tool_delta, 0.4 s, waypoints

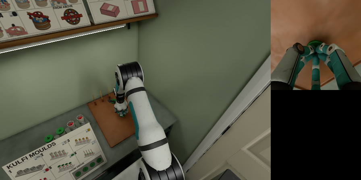R -110 882 652, 0 100 0, 95 0 32, 10, tips 0 -14 146, 13 -4 146, 8 10 146, -8 10 146, -13 -4 146. Base. Camera 912, 0 69 73, 100 0 0

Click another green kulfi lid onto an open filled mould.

R500499493500500500490t500504498i494501497m497497498r503496498l505501497 B500500500
